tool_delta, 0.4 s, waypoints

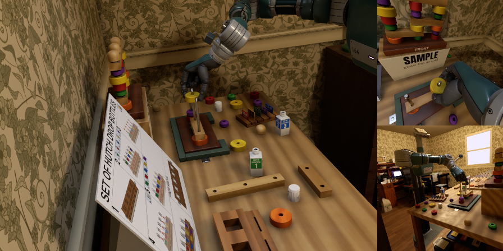R -31 425 1036, -25 91 -32, -80 -1 59, 28, tips 15 16 124, 15 74 125, 6 45 63, -10 43 56, -22 42 51. Base. Camera 572, -5 45 89, 100 10 0

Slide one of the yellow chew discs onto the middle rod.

R474500558500500500485t501512498i501487498m500500500r500500500l500500500 B500500500
